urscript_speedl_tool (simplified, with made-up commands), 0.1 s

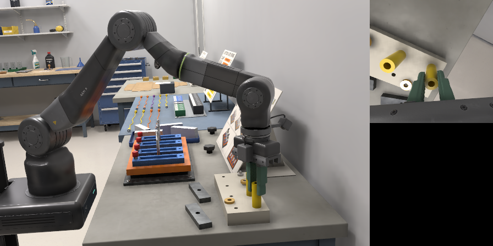R 149 374 878, 0 100 0, 54 1 -84, 20. Base. Camera 454, -1 23 97, 100 6 0

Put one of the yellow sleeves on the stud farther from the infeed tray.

speedl(in_tool([-0.004, -0.003, -0.096, 0.00, 0.00, 0.00]), a=5)
rq_move(232)
set_base([0.000, 0.000, 0.00])
